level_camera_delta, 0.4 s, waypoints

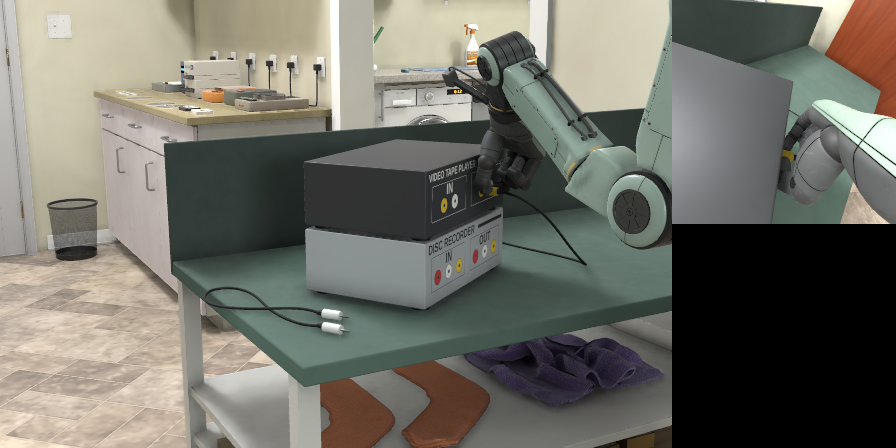R 259 289 1481, -30 95 7, 68 17 71, 3, tips 21 40 129, 24 69 130, 8 54 76, -13 52 67. Base. Camera 440, 0 22 98, 100 2 0

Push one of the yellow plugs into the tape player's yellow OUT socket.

R510489496500500500511t501491500i499511499m500499506r500498506 B500500500
